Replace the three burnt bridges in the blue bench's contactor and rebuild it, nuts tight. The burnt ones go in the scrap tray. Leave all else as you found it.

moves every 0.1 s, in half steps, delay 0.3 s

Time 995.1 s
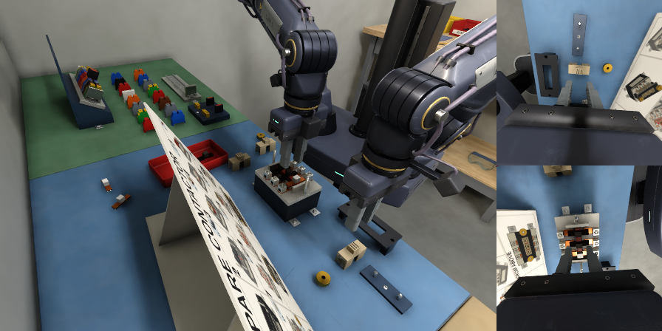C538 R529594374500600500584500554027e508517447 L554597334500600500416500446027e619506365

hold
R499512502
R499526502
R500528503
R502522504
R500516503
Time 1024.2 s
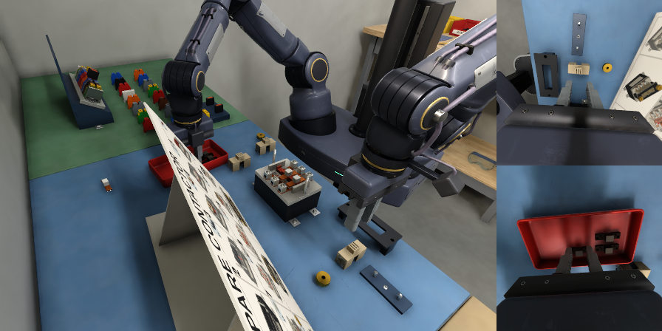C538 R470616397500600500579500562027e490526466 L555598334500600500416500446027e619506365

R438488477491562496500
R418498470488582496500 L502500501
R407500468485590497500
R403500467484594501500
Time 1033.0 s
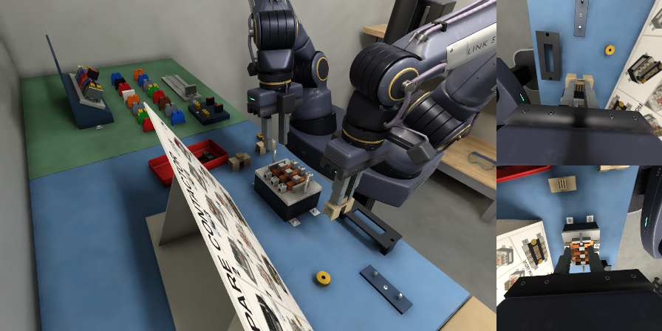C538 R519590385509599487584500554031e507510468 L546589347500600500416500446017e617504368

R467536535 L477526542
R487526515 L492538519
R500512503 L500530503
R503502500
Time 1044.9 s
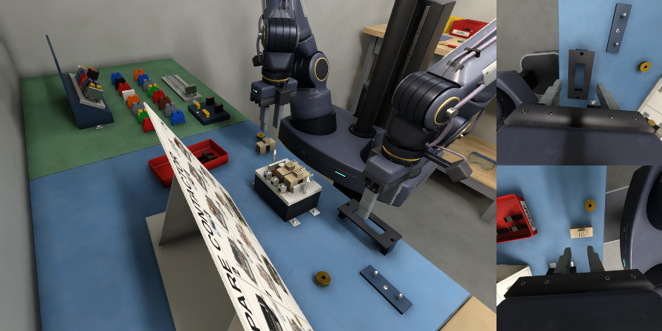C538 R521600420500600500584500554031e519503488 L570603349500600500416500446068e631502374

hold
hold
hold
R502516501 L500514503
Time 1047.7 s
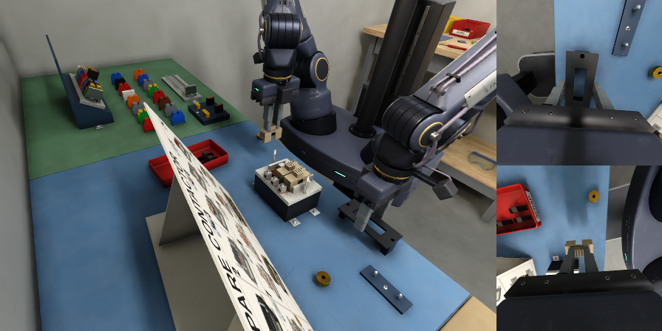C538 R522593409500600500584500554017e516504483 L569613350501600500416500445053e625503370

R512490408
R507510439
R505520469
R503530490
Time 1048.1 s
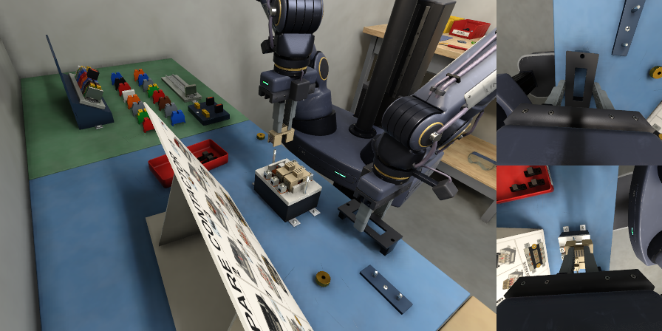C538 R525582386500600501584499554017e511509464 L569613349501600500416500445053e625503370

R501534498
R500522503
R500506503
hold
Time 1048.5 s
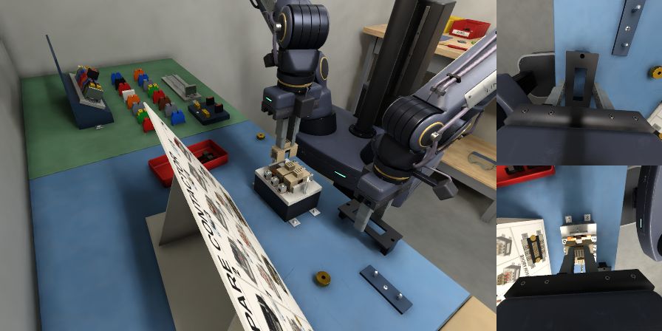C538 R526587379500600500584500554017e510512454 L569613350500600500416500445053e626503370

hold
R500500503
hold
R500502503
R500506503
R500510503
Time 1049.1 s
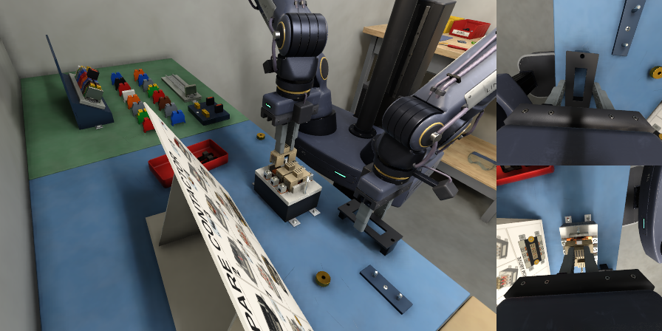C538 R525589379500600500584500554017e509513454 L569613349501600500416500445053e626503370

R500510503
R500510503
R500508503
R502508501
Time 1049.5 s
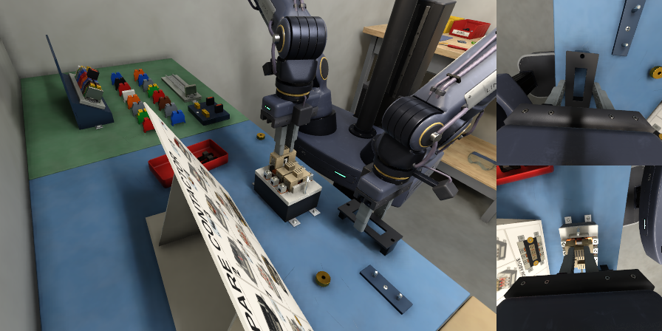C538 R525591379500600500584500554017e509513454 L569613349501600500416500445053e626503370

R502510501
R500510503
R500508503
R500508503
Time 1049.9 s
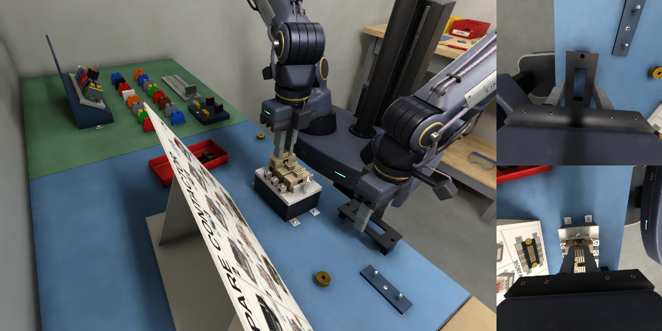C538 R525593379500600500584500554017e509514453 L569613349501600500416500445053e626503370

R500508503
R500508503
R502510501
R502508501
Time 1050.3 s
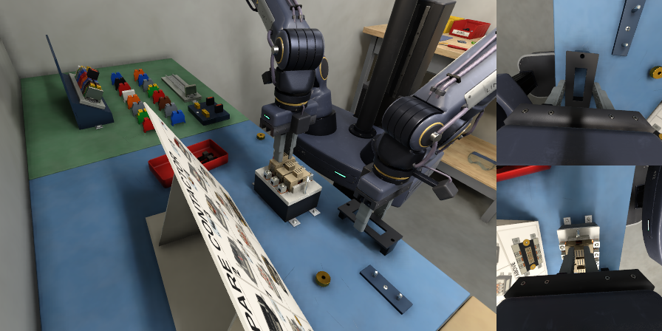C538 R525595379500600500584500554017e508514452 L569613349501600500416500445053e626503370

hold
hold
R500498503
hold
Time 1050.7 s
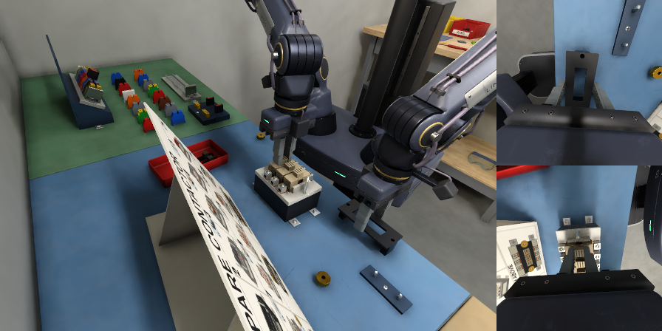C538 R525597379500600500584500554017e508514452 L569613349501600500416500445053e626503370

hold
hold
R502498501500500500514
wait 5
R500494503 L500494503
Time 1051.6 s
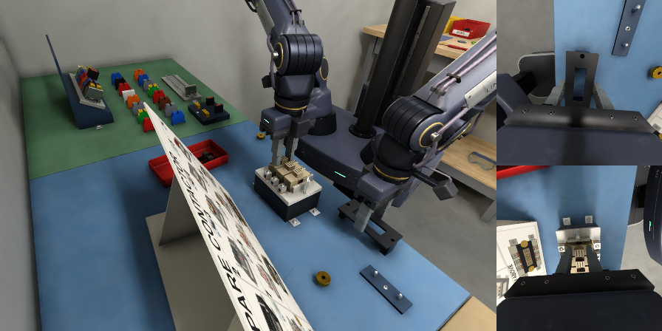C538 R525597379500600500584500554031e508514452 L569613349501600500416500445053e626503370

R500476503 L500482503
R501464506500498500500 L493460507
R499464514500490500500 L476434517
R494474535500476500507 L452414529
R490492569500452500500 L428408545
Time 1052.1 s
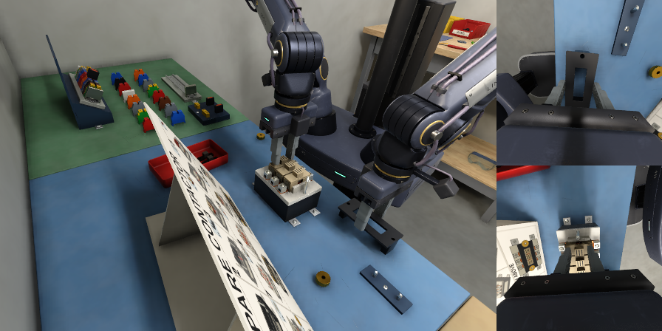C538 R525595379500600500584500554031e509514453 L569611349501600500416500445053e626503371

R486510598500432500500 L412410557500502500500
R485524613500422500500 L407422561
R485534620500418500500 L405440560
R486536618500418500500 L409470558
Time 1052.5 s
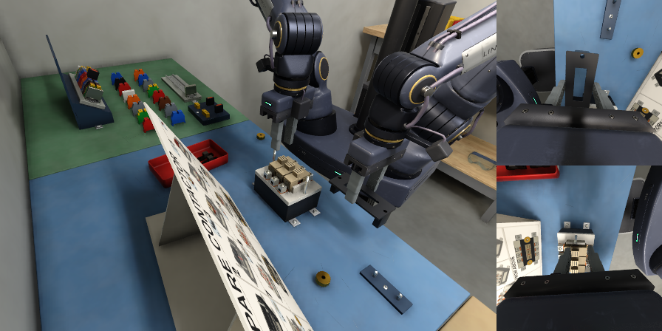C538 R524590387500600500572500570033e508511461 L560595355500600500416500445053e627502374

R485534617500424500500 L418492552
R485534617500442500500 L436506540
R489536608500464500500 L458512527
R491536587503484500500 L481512513
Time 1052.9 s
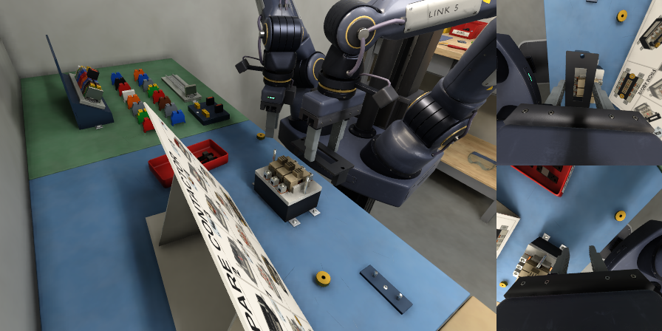C538 R521597412500600499520501598038e511507483 L539582368501600500416501446053e614503371

R493530564 L496508502
R498520530 L501504498
R500512510
R500506500
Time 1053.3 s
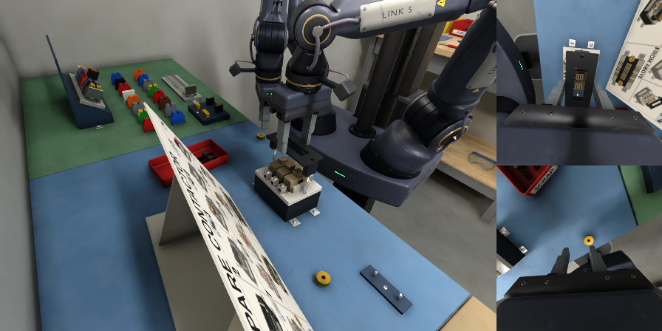C538 R518605435500600500490500600038e526502499 L529584374501600500416500446053e604505370

hold
R502498501
hold
hold
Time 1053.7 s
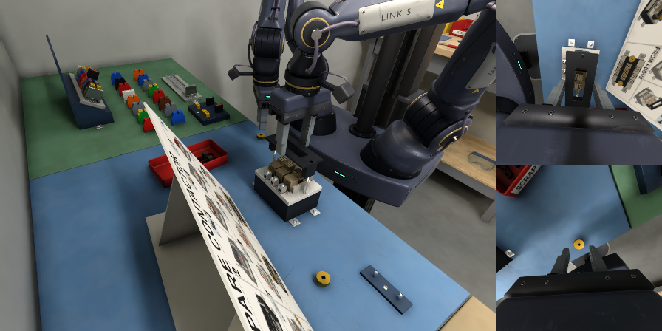C538 R517609439500600500490500599038e527502500 L529585374501600500416500446053e604505370

hold
L504500501
L504502501
L503506500
L502510501
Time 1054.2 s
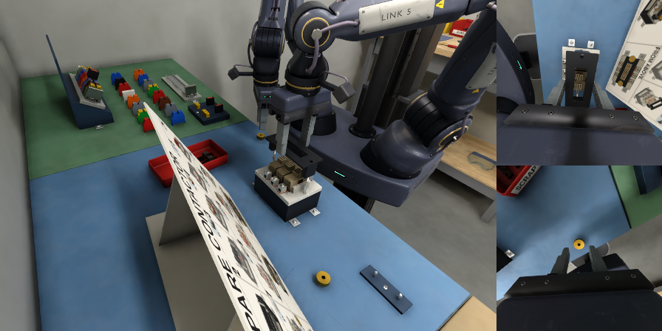C538 R517609439500600500490500600038e527502500 L529585374501600500416500446053e604505370

L502510501
L502510501
L503510500
L503510500
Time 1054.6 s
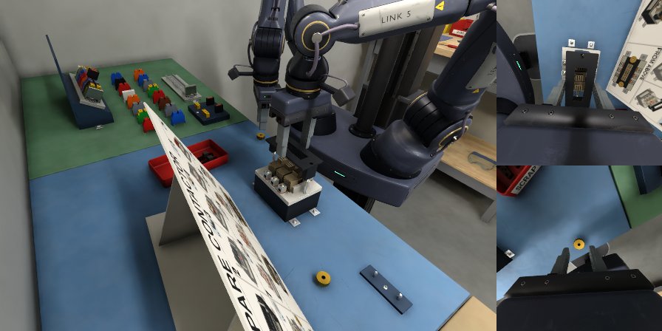C538 R517609439500600500490500600038e527502500 L529587374500600500416500446053e604505370

L502508501
L502510501
L502510501
L502510501
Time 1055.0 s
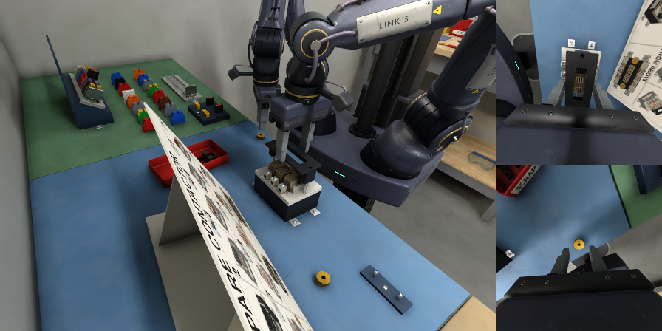C538 R517609439500600500490500600038e527502500 L529589374500600500416500446053e603505370

L502510501
L502510501
L502508501
L502508501
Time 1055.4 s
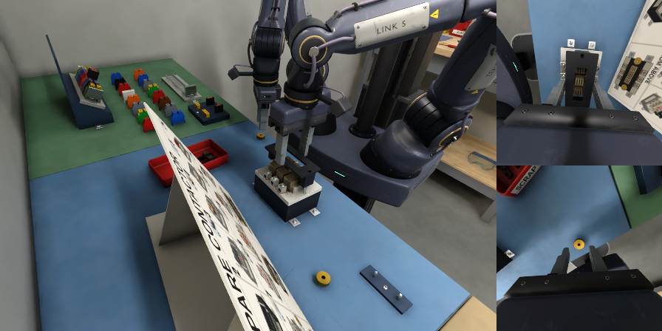C538 R517609439500600500490500600038e527502500 L529591374500600500416500446053e602506369

L502510501
L502510501
L503510500
L503510500
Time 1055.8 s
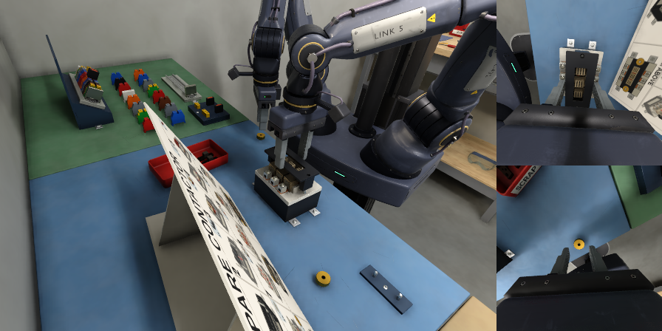C538 R517609439500600500490500600038e527502500 L529594374501600500416500446053e601506369

L502508501
L502508501
hold
hold
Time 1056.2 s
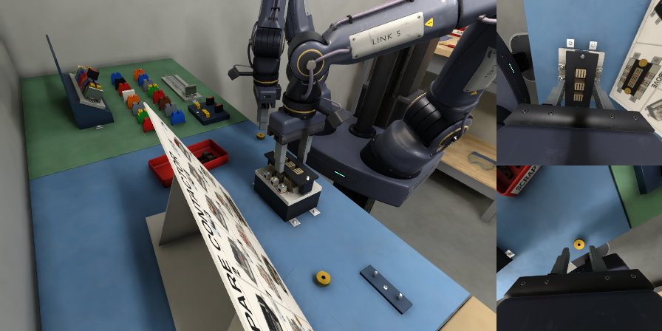C538 R517609439500600500490500600038e527502500 L529596374501600500416500446053e601507368

L502500501500500500515
hold
hold
hold
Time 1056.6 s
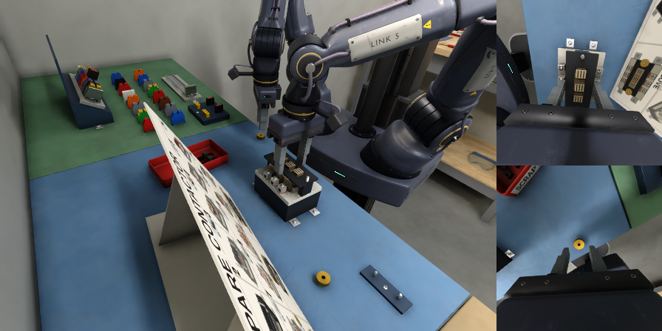C538 R517609439500600500490500600038e527502500 L529597374500600500416500446053e600507368

R502500501
R503512500 L503486500
R504528501 L504470498499498502500
R503536502499498502500 L506470482499480502500
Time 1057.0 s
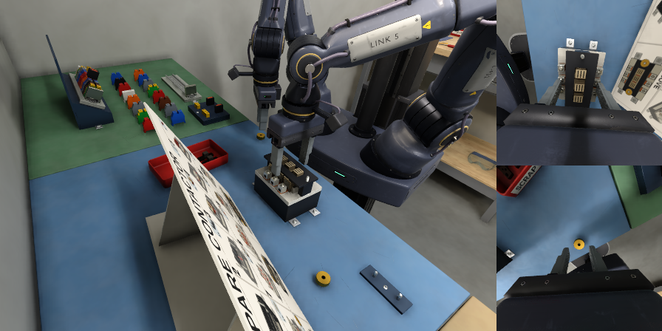C538 R517609439500600500490500600038e527502500 L529598374501600500416500446068e600507368

R503538502 L508480461500458500470
R503528500 L515490435500432500500
R503516500500500500482 L519496415500412500500
R502508501 L523498406502404501500
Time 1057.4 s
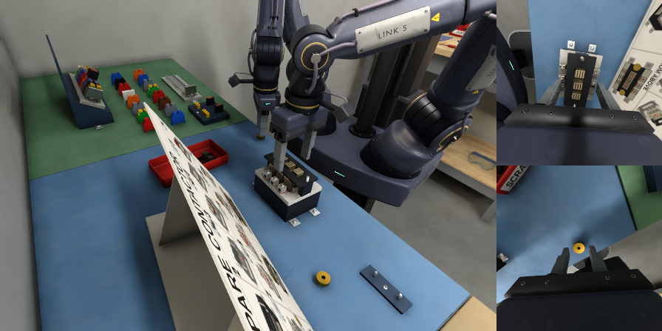C538 R517615439500600500489500599038e522504498 L530593371500600499422499437068e602506369

L522500405500402500500
R502500501 L523504403500398500500
L522510405499398502500
L523526403497400500500
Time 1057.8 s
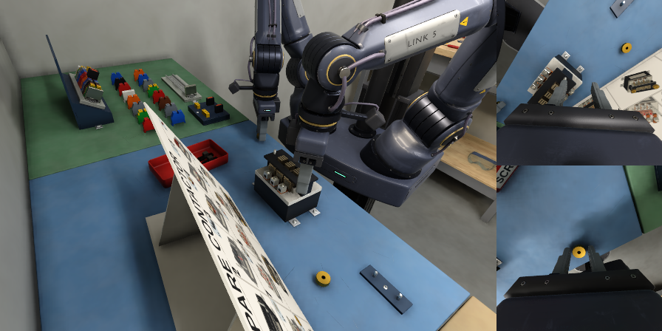C538 R517619439500600500489500599027e516505495 L534592352500600500477500403039e605506368

L521544406498402499500
L519554422500416500500
L514556439499436502500
L511544464499462502500
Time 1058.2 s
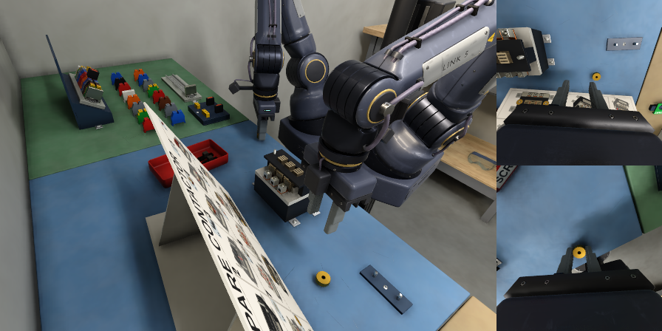C538 R517619439500600500489500599023e516505495 L538597331500600500551500414038e603508365

L504528488500486500500
R502500501 L502514501
hold
hold
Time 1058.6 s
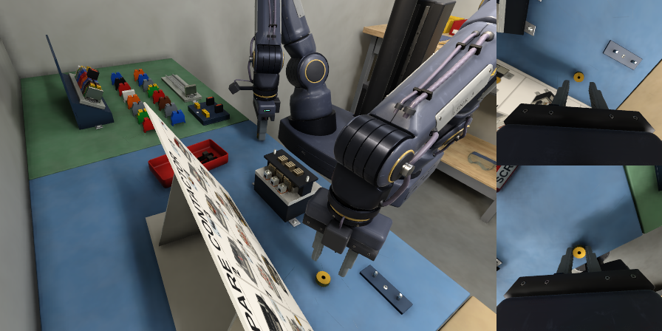C538 R517619439500600500489500599023e516505495 L541607320500600500581500441038e598512360

hold
R501484498 L500514503
R502464494500496500500 L500532503
R503434472500476500500 L502538501
R505414445500454500500 L502534501
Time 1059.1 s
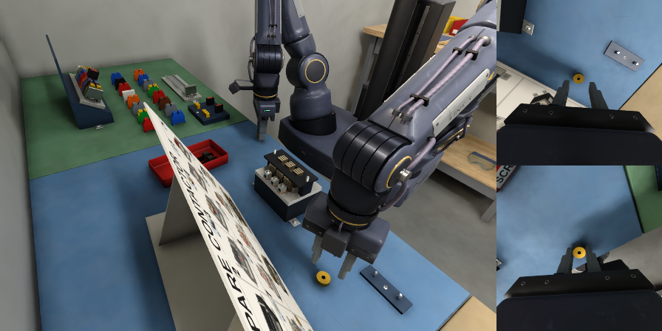C538 R517619439500600500489500599023e516506495 L541609320500600500581500441038e597513360

R508402414500430500500e466512483 L502526501
R510402391500412500500e424528455 L502516501499500502482
R510420384501406498500e405540424 L500506500
R511444382500406500500 L502502501
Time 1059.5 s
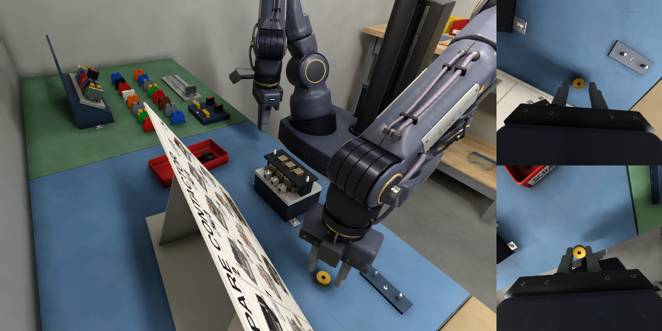C538 R518606432500600500472500596023e522503497 L541616320500600500581500441038e595515358

R510472384498418499500
R511492385498432499500
R509508405499460502500 L502500501
R507514429
